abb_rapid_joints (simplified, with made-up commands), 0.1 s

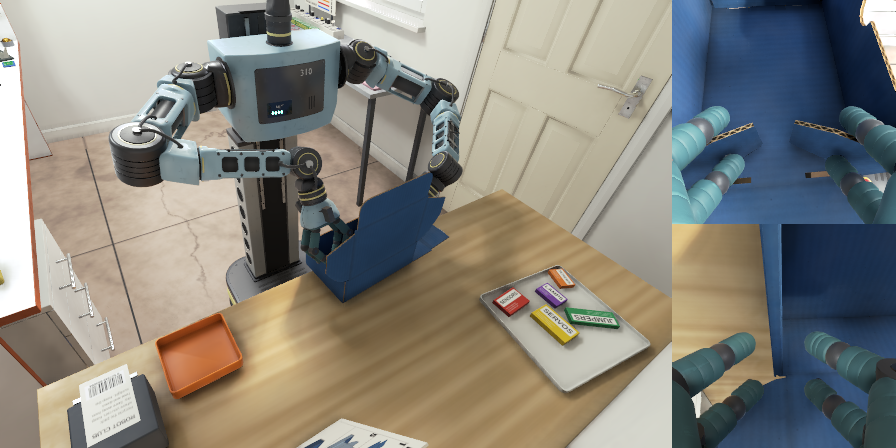R joints 87 42 -99 120 55 -72 -10, 484 -92 889, 46 9 -88, -10 99 5, 31, tips 18 -26 130, 19 21 129, -19 22 130, -19 -23 129. L joints 53 58 -73 103 110 -53 26, 445 113 839, 0 -72 -70, -100 -1 1, 70, tips 19 43 131, 19 -43 131, -19 -36 131, -19 38 130. Torso joints 660. Base. Camera 981 -432 1513, -62 43 -66, 53 85 5
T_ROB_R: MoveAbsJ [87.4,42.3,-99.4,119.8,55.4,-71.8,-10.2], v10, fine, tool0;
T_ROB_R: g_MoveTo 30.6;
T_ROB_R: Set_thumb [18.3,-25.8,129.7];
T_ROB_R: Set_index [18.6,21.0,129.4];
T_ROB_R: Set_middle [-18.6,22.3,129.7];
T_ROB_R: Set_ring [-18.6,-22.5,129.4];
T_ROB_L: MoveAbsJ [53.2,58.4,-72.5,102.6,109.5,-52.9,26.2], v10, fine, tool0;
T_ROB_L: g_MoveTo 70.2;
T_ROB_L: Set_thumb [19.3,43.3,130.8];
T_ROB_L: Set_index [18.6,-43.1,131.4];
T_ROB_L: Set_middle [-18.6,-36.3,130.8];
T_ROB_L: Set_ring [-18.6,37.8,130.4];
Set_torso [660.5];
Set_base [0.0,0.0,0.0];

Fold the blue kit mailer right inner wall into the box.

T_ROB_R: MoveAbsJ [86.4,42.3,-92.6,110.0,81.1,-68.6,-26.0], v400, fine, tool0;
T_ROB_R: g_MoveTo 39.0;
T_ROB_R: Set_thumb [18.3,-27.6,130.9];
T_ROB_R: Set_index [18.6,28.5,130.7];
T_ROB_R: Set_middle [-18.6,27.8,131.0];
T_ROB_R: Set_ring [-18.6,-28.2,130.7];
T_ROB_L: MoveAbsJ [52.9,58.4,-72.5,102.5,109.6,-52.5,25.6], v20, fine, tool0;
T_ROB_L: g_MoveTo 67.6;
T_ROB_L: Set_thumb [18.8,42.6,130.9];
T_ROB_L: Set_index [18.6,-41.6,131.5];
T_ROB_L: Set_middle [-18.6,-42.1,130.9];
T_ROB_L: Set_ring [-18.6,41.7,130.6];
Set_base [-0.1,0.0,0.0];
